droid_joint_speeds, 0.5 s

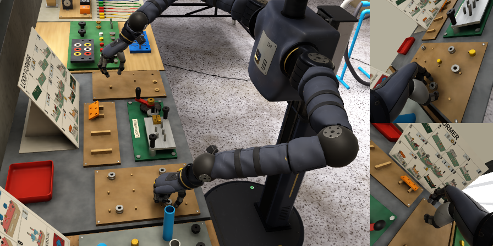R joints 103 49 -115 97 68 -46 50, 621 -237 112, 0 0 -100, 99 16 0, 32, tips 15 24 124, 24 70 125, 7 71 125, -10 40 66, -21 39 60. L joints 96 75 -121 102 97 -28 -17, 504 360 17, 0 0 -100, -81 58 1, 19, tips 15 -23 124, 15 -71 126, 6 -44 74, -10 -41 66, -22 -39 60. Torso joints 709. Base. Camera 685 1108 890, -21 -77 -60, -97 21 8

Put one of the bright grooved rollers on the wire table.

[0.00, 0.00, 0.00, 0.00, 0.00, 0.00, 0.00, 0.66, 0.000, 0.000, 0.000, 0.000, 0.000, 0.000, 0.000, 0.000, 0.000, 0.000, 0.000, 0.000, 0.000, 0.000, 0.000, -0.01, 0.00, 0.00, 0.00, 0.00, 0.01, 0.00, 0.86, 0.000, -0.008, 0.002, 0.000, 0.012, 0.001, 0.000, 0.000, 0.000, 0.000, 0.000, 0.000, 0.000, 0.000, 0.000, 0.000, 0.000, 0.000, 0.000]
